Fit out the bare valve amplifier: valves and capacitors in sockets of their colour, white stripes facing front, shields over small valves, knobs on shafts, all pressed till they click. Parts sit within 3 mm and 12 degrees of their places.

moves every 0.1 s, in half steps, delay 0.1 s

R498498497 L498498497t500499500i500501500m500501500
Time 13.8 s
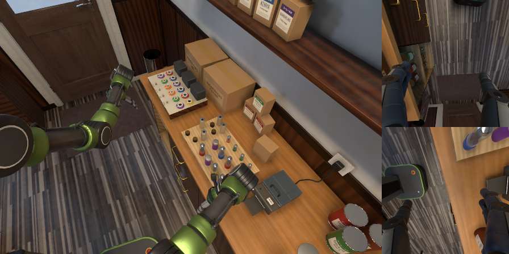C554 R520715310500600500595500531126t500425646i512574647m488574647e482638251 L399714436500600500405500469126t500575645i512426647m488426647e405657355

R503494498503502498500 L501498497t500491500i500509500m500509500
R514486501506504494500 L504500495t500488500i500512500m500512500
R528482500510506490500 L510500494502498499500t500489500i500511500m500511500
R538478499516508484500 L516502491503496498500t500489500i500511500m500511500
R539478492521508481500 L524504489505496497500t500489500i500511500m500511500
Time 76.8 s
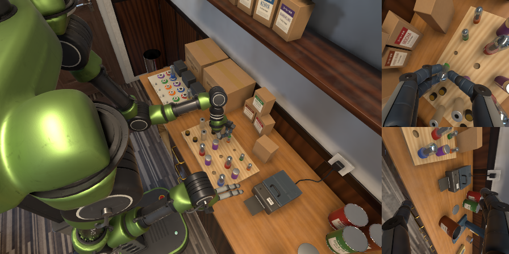C554 R525698311563573525569432526126t500425646i512574647m488574647e424668271 L533713400551585513445543428009t500512644i512486646m488486646e431673388

L426498561531532484500
L431498565534532489500
L435498566536532493500
L438496566537530499500
L441496565536530503500
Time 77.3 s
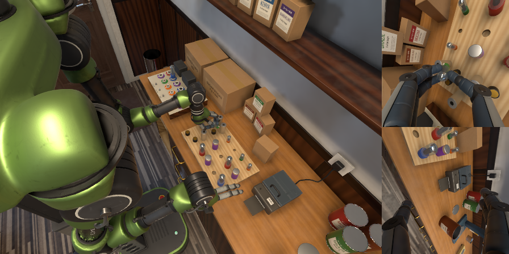C554 R525698311563573525569432526126t500425646i512574647m488574647e424668271 L518712414562576519435563457009t500512644i512486646m488486646e415676385

L441496565538530507500
L444496565537530511500
L445496563534530514500
L448496563534530519500
L448494563531530522500
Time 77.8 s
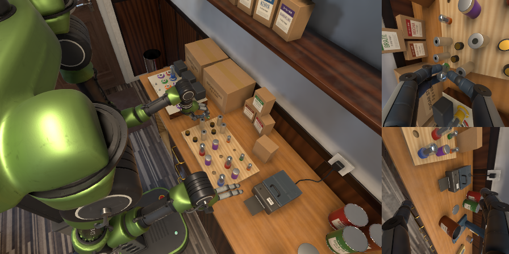C554 R525698311563573525569432526126t500425646i512574647m488574647e424668271 L507711427561576524425565487009t500512644i512486646m488486646e408676383

L449494562530530524500
L449494562526530525500
L452496561523530529500
L452494561519530531500
L453494560515532532500t500473485i500523488m500527486
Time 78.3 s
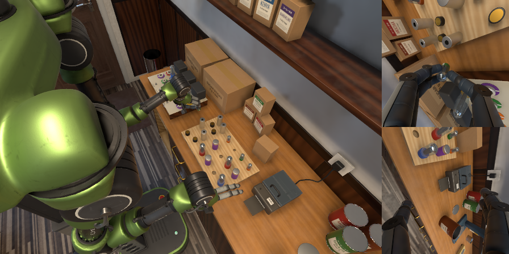C554 R525698311563573525569432526126t500425646i512574647m488574647e424668271 L496711441552581525415549518009t500512644i512486646m488486646e409676383

L454494558512532533500
L454496558508532535500
L454496558504532534500
L454494558501534534500
L454494558497536533500
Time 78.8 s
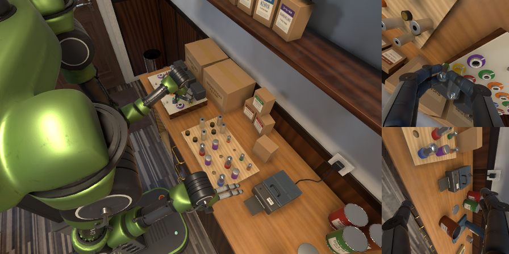C554 R525698311563573525569432526126t500425646i512574647m488574647e424668271 L486710453537591519413526542009t500512644i512486646m488486646e414676387

L453494560495536532500
L450494563493538528500
L449494564492538527500
L447494567491540524500
L445494569491542521500
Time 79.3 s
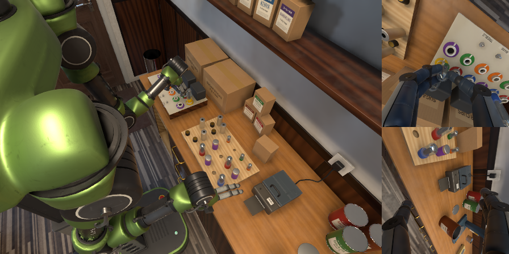C554 R525698311563573525569432526126t500425646i512574647m488574647e424668271 L476709467520598506424511564009t500512644i512486646m488486646e419675394

L442494574491544518500
L438494576492544517500
L435494582493544512500
L433494585494546508500
L431492593495548506500
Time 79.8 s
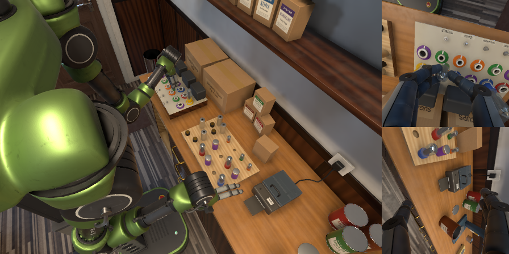C554 R525698311563573525569432526126t500425646i512574647m488574647e424668271 L461708485507600493451509587009t500512644i512486646m488486646e421673403

L432492602498548503500m500528485
L439492610500546503500
L448494614502542501500
L461502607502536501500
L474514591500528500500
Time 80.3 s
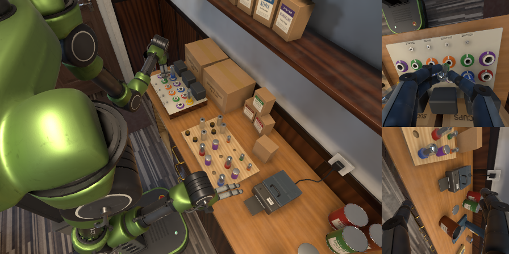C554 R525698311563573525569432526126t500425646i512574647m488574647e424668271 L449708509502599490482511598009t500512644i512486646m488486646e422668418

L486532563500520500500t500474486
L493544535503514500500
L497546513
L499536502
L500522497t500478490i500519491m500524488
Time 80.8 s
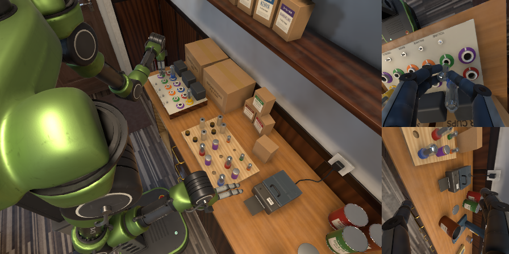C554 R525698311563573524569432527126t500425646i512574647m488574647e424668271 L447715518501599490492510599009t500512644i512486646m488486646e422666424

L500510497500500500500t500482493i500516493m500521490
Lt500482492
Lt500481491
hold
hold
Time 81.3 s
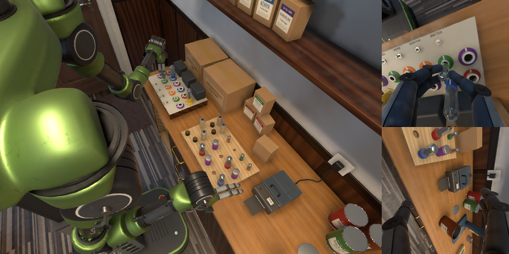C554 R525698311563573524569432527126t500425646i512574647m488574647e424668271 L447718518501599490493510599009t500513645i512487646m488487646e422666424

hold
hold
L499496494
hold
L501496496
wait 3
L498506499500506500500
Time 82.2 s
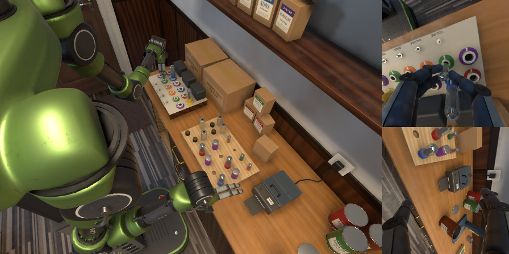C554 R525698311563573524569432527126t500425646i512574647m488574647e424668271 L447717518501599490493510599009t500513645i512487646m488487646e422666424

L498514499501510498500
L498518499
L500516497
L500514497502502501500
L500514497
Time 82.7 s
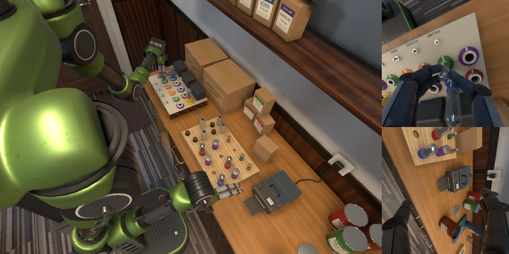C554 R525698311563573524569432527126t500425646i512574647m488574647e424668271 L447721518501600490497510599009t500513645i512487646m488487646e421666423

L498516496t500479490i500516493m500522490
L498518496t500476488i500518492m500524488
L497522495t500473485i500521490m500526486
L498524496t500472485i500522490m500527486
L499524494
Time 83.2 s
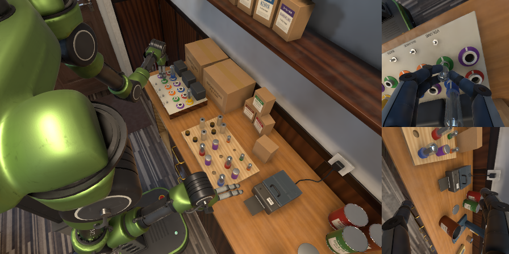C554 R525698311563573525569432526126t500425646i512574647m488574647e424668271 L447723518500600491498509600008t500512645i512487645m488487645e421666423

L498518496
hold
hold
L498506496t500470482i500521490m500524489
L498496496
L498494496
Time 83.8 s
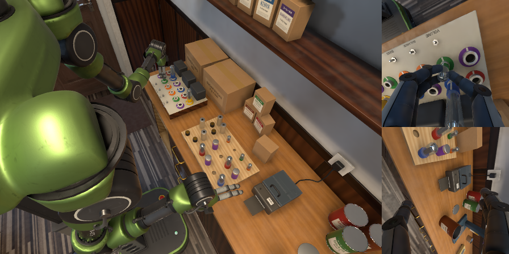C554 R525699311563573525569432526126t500425646i512574647m488574647e424668271 L447723518500600491497509600008t500512645i512487645m488487646e421666423

hold
L498494496t500476487i500518492m500521491
Lt500479489i500515493m500519492
hold
Lt500476487i500518492m500521490
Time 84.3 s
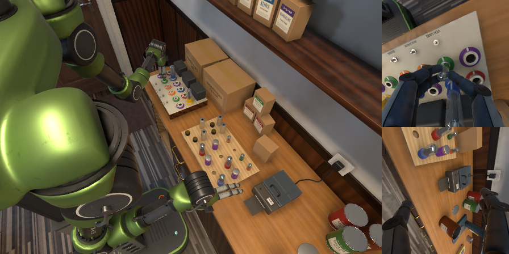C554 R525698311563573524569432527126t500425646i512574647m488574647e424668271 L447722518500600490497510600009t500512645i512486646m488486646e421666423

L498496499t500487495i500510497m500511496
L498498499t500501500i500501500m500501500
Lt500502500i500499500m500499500
L500498497t500503500i500498500m500498500
L500490497t500503500i500497500m500496500
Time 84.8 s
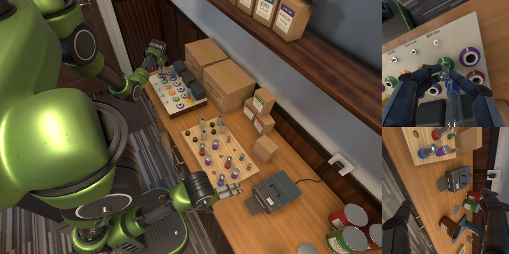C554 R525698311563573524569432526126t500425646i512574647m488574647e424668271 L447722518500600490497510600014t500515645i512484646m488484647e421666423

L500474497t500508500i500492500m500492500
L499458489500494500500t500517500i500483500m500484500
L500448474500486500500t500518500i500483500m500483500
L503454451501478498500m500488500
L506468428501470498500t500506500i500495500
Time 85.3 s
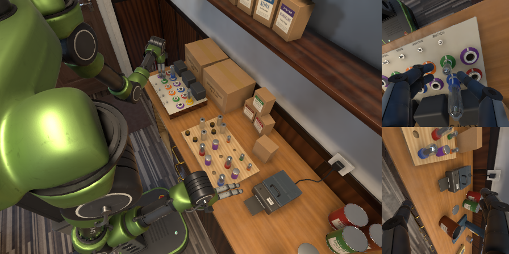C554 R525698311563573524569432527126t500425646i512574647m488574647e424668271 L447714513501600491489509599052t500535645i512466647m488466647e421667420

L508482412501462498500
L516492406501456498500
L525498407504452498500
L531502412504452498500
L536502419505452497500
